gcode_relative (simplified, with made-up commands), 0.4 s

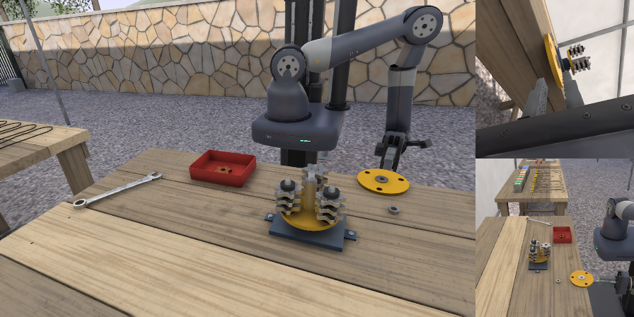R 192 320 823, 99 -16 0, 0 0 100, 25. Base. Camera 947 231 1210, -80 -39 -46, -41 91 -7

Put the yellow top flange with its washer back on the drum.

G91 G1 X9.4 Y-1.6 Z0.7
